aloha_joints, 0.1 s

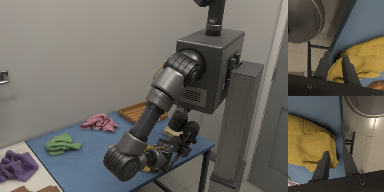R joints 24 0 -103 101 -84 -92 110, 172 32 855, 38 19 -90, -91 22 -34, 26. L joints 19 41 -111 121 33 -59 -26, 192 139 856, 29 -31 -91, 93 -14 34, 26. Torso joints 944. Base. Camera -292 1141 1755, 45 -79 -41, -86 -51 4
[0.335, 0.721, -1.939, 2.117, 0.584, -1.031, -0.459, 0.24, 0.414, -0.008, -1.792, 1.755, -1.463, -1.599, 1.913, 0.23, 0.944, 0.000, 0.000, 0.000]

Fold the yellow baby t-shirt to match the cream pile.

[0.335, 0.721, -1.939, 2.117, 0.584, -1.031, -0.458, 0.24, 0.414, -0.008, -1.792, 1.755, -1.463, -1.599, 1.914, 0.23, 0.944, 0.000, 0.000, 0.019]
